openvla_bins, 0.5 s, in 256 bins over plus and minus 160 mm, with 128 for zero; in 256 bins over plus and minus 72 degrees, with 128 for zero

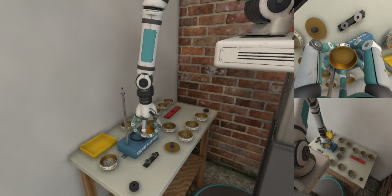R 2 157 804, 5 93 37, -87 -14 47, 72, tips 0 -44 146, 42 -14 146, 26 36 146, -26 36 146, -42 -14 146. Base. Camera 543, -4 -93 -37

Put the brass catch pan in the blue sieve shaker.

96 135 149 129 137 131 92 128 125 129 133 126 130 131 133 130 124 132 130 123 127 130 128 128 128
